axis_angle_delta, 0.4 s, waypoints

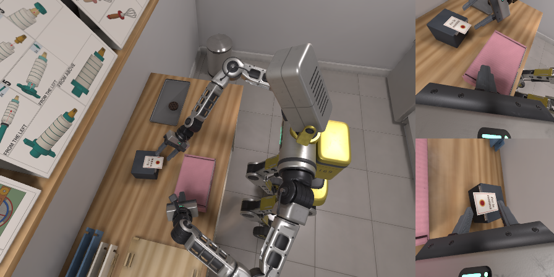R 594 83 913, 58 59 -56, 64 10 76, 56. L 451 255 951, 29 -72 -63, -93 -36 -2, 0. Base. Camera 249 498 1917, 14 -47 -87, -97 -22 -4

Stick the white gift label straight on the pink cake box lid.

right position: 1.9 2.0 -1.8; rotation: 0.44 -0.11 -0.89 0.1
base: 0.0 0.0 0.0
